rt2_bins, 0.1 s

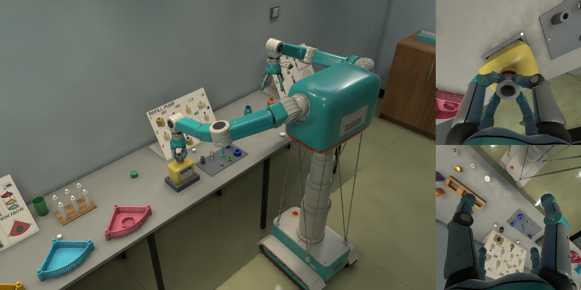R 349 64 421, 0 0 -100, 0 100 0, 126, tips 0 -73 123, 72 0 123, 0 72 123, -72 0 123. L 424 631 174, 1 1 -100, 35 -94 0, 22, tips 0 17 123, 17 0 123, 0 -18 123, -18 0 123. Base. Camera -946 1393 1396, 65 -48 -60, -61 -79 -3

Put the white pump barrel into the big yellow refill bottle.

0 128 128 128 128 128 128 0 128 128 128 128 128 128 128 128 128 128 128 128 128 128 128 128 128 128 241 128 128 128 128 128 128 128 128 128 128 128 128 128 128 128
